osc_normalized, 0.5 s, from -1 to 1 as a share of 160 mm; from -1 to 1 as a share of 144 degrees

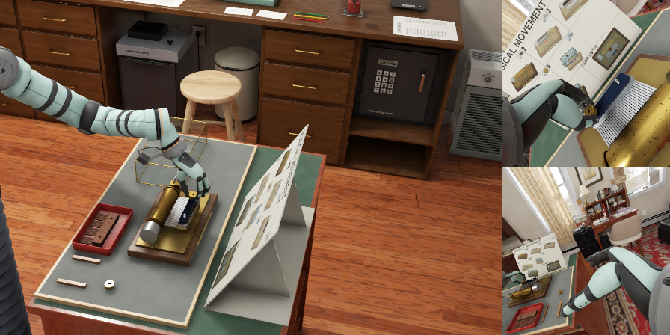R 411 -136 1079, -5 91 -41, 99 0 -10, 81, tips 13 -10 103, 18 89 104, 3 90 105. L 490 463 900, 0 1 -100, -97 -24 0, 15, tips 12 -25 104, 19 -53 106, 3 -53 105. Base. Camera 1328 -485 1894, -46 67 -58, 80 59 4

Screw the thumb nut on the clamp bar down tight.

[0.000, 0.000, 0.000, 0.000, 0.000, 0.000, -1.00, 0.000, 0.000, 0.000, 0.000, 0.000, 0.000, 0.000, 0.000, 0.000, -0.004, -0.003, -0.001, 0.001, 0.001, -0.378, 0.99, 0.000, 0.000, 0.000, 0.000, 0.000, 0.000, 0.000, 0.000, 0.000, 0.000, 0.000, 0.000]
